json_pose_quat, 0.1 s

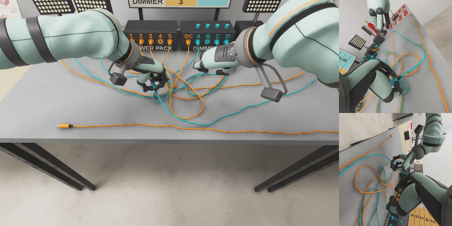R 573 -106 946, 55 -15 -82, 26 97 0, 8, tips 15 24 90, 15 54 91, 6 36 62. L 580 41 877, 0 1 -100, -48 88 1, 0, tips 13 -30 89, 16 -48 91, 5 -38 53. Base. Head 0 34. Camera 244 0 1203, 61 0 -79, 0 -100 0
{"right": {"position": [0.573, -0.106, 0.946], "rotation": [0.298, 0.122, 0.946, -0.041], "gripper": 0.008, "thumb": [0.015, 0.024, 0.090], "index": [0.015, 0.054, 0.091], "middle": [0.006, 0.036, 0.062]}, "left": {"position": [0.580, 0.041, 0.877], "rotation": [0.001, 0.249, -0.969, -0.003], "gripper": 0.000, "thumb": [0.013, -0.030, 0.089], "index": [0.016, -0.048, 0.091], "middle": [0.005, -0.038, 0.053]}, "base": [0.000, 0.000, 0.000], "head": [-0.002, 0.592]}

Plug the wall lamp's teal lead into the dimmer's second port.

{"right": {"gripper": 0.009, "thumb": [0.014, 0.024, 0.090], "index": [0.014, 0.054, 0.091], "middle": [0.006, 0.037, 0.062]}, "left": {"position": [0.593, 0.017, 0.879], "rotation": [0.001, 0.100, -0.995, 0.002], "thumb": [0.018, -0.049, 0.077], "index": [0.020, -0.028, 0.077], "middle": [0.005, -0.037, 0.053]}, "head": [-0.005, 0.589]}
